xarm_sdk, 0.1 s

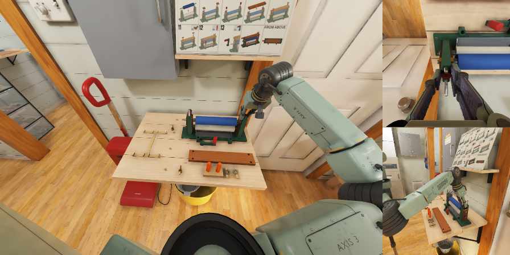R 786 -36 160, 39 12 -91, -29 96 0, 21. Base. Head 21 43. Camera 233 30 539, 68 26 -69, 36 -93 0
arm.set_servo_cartesian([785.8, -36.2, 159.9, 179.7, 24.1, -163.1])
arm.set_gripper_position(147)
base.move(0.0, 0.0, 0.0)
head.move(21.1, 43.4)

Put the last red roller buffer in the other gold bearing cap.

arm.set_servo_cartesian([785.8, -36.2, 155.9, 179.7, 24.0, -163.0])
arm.set_gripper_position(99)
base.move(0.0, -0.1, 0.0)
head.move(21.0, 43.3)
